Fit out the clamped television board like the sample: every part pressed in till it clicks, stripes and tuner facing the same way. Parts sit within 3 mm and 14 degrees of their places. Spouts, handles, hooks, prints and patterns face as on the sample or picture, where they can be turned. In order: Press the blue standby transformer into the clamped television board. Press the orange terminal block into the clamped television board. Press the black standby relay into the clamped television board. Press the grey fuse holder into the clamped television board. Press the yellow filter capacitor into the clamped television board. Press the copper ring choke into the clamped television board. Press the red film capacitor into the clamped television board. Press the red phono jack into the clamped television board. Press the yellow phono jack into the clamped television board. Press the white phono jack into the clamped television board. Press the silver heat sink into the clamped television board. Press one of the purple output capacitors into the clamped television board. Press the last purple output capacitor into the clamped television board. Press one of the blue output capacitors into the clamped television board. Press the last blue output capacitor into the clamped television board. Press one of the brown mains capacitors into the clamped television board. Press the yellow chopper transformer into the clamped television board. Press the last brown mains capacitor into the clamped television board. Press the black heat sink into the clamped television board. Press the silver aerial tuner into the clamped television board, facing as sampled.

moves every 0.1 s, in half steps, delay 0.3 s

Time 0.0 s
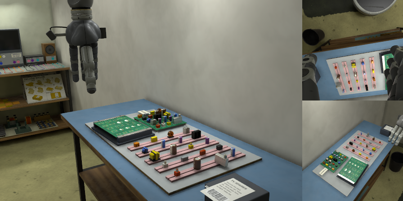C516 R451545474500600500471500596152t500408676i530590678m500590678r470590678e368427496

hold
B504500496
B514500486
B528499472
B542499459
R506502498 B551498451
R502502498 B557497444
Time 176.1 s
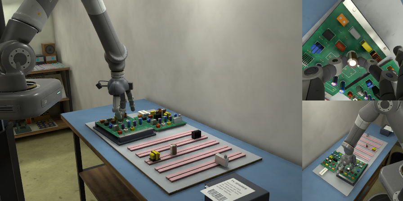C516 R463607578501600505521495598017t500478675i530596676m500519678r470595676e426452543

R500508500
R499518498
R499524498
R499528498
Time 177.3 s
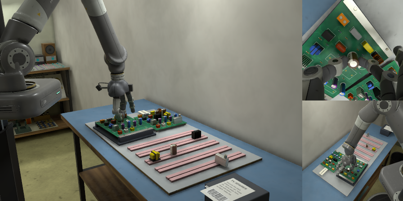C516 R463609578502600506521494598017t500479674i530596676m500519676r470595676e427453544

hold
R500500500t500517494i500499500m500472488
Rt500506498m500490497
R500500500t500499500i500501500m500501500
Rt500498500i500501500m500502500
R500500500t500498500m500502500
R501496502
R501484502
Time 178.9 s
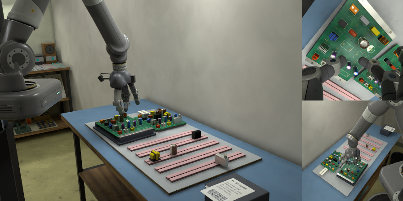C516 R469597563503600505534494594027t500474675i530608669m500524678r470609669e421445531

R541500405498526501500i500507494r500505496
R541500406498526501500i500505496r500505496e516502476
R541500406498526499500r500504496e517504478
R541500405498526499500e519506473
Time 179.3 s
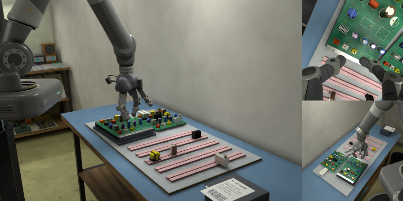C516 R478597542502600504553495585030t500473675i530622659m500525678r470620661e425444523

R541500405500526500500r500503497e523508470
R541500405500528500500r500503497
R542500404498528501500
R541504406498526501500
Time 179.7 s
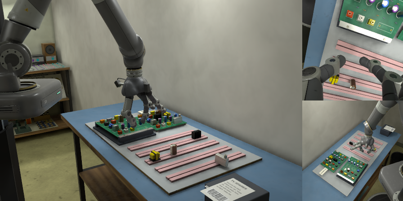C516 R487597521503600503569496572030t500472675i530625657m500525678r470621661e430446517

R540512409498526501500r500503497
R530530426500522500500
R523546450499516498500r500503497
R511544474499508498500r500503497
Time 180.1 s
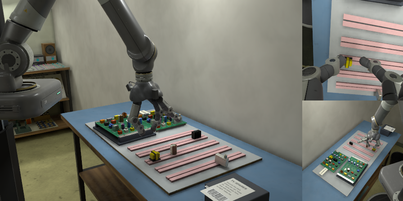C516 R496598501503600502582497556030t500472675i530625657m500525678r470620661e437449511

R503532491r500503497
R500518500r500506494
R500512500
R500506500
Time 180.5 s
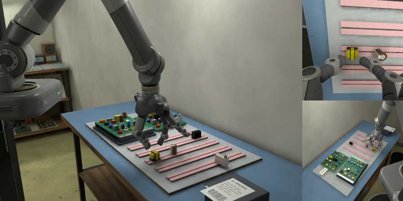C516 R499606493503600502587496550030t500472675i530625657m500525678r470618663e445455507

hold
hold
R502508499t500495500m500505500
R501520498500498500500t500494500m500506500
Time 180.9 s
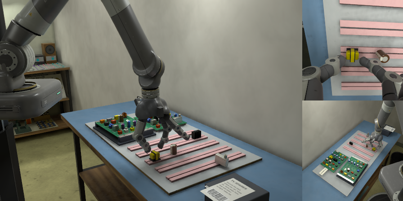C516 R499608493503600502586496550030t500472675i530625657m500525678r470619662e446456507

R501526498
R500526500
R500520500
R500514500
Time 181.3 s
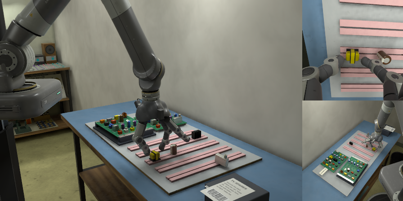C516 R500612493503600502586496551040t500468676i530625657m500530678r470619662e449458506

R500508500
hold
hold
R500500500
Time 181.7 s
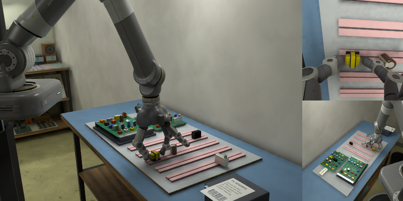C516 R500615493503600502586496551041t500467676i530625657m500531678r470619662e451460505

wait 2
Rt500504500m500496500
hold
Rt500504500m500496500
Rt500504500m500496500
Rt500504500m500496500
Rt500504500m500496500
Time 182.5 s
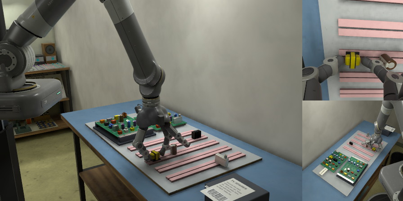C516 R500615493503600502586496551035t500470675i530625657m500528678r470619662e451460505

Rm500495499
Rt500512496i500497503m500481493r500503498
Rt500520492i500493506m500468486r500499501
Rt500523490i500491507m500465483r500495504
